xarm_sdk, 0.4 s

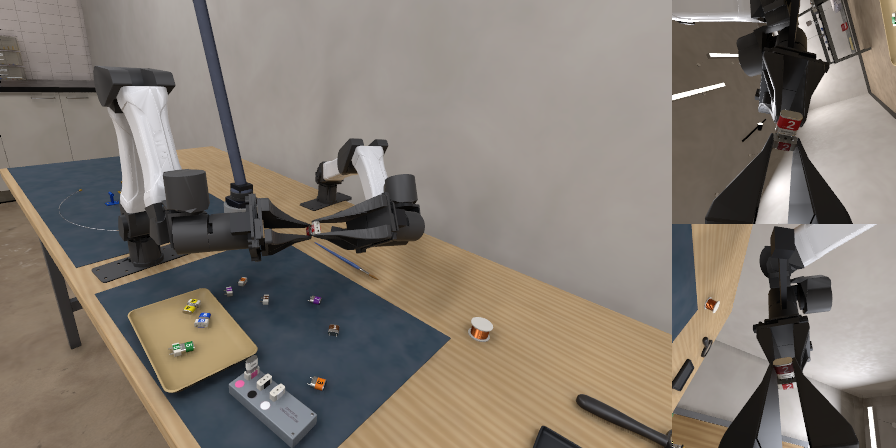R 424 -181 168, 60 79 7, -54 35 76, 18. L 453 -175 184, -21 -95 25, 54 -32 -78, 21. Camera 813 -586 439, -57 71 -41, 76 65 8
right.set_servo_cartesian([424.3, -181.1, 167.9, 84.7, 39.8, 139.3])
right.set_gripper_position(202)
left.set_servo_cartesian([453.4, -174.6, 183.8, -72.1, 35.1, 178.2])
left.set_gripper_position(239)

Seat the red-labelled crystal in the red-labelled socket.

right.set_servo_cartesian([426.0, -181.8, 168.1, 85.6, 39.5, 140.7])
right.set_gripper_position(89)
left.set_servo_cartesian([452.9, -174.7, 182.2, -72.3, 34.8, 178.1])
left.set_gripper_position(126)
